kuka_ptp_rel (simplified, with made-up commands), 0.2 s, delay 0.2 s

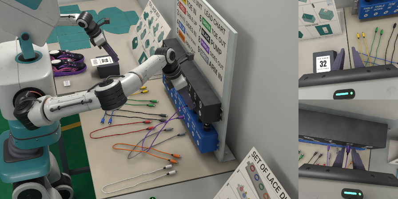R joints 114 29 -111 74 -85 71 -134, 651 -192 1076, 41 -1 -91, -2 -100 0, 26. L joints 57 83 -47 126 73 -78 42, 464 361 1021, 50 -1 -86, -2 -100 0, 27. Torso joints 380. Base. Camera 144 -1413 2047, 22 78 -58, 96 -28 -2

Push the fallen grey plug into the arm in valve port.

R: PTP_REL {A1 1.77, A2 1.58, A3 0.19, A4 3.64, A5 0.00, A6 1.06, A7 1.83}
L: PTP_REL {A1 -0.01, A2 0.14, A3 0.03, A4 0.15, A5 0.04, A6 0.06, A7 0.06}
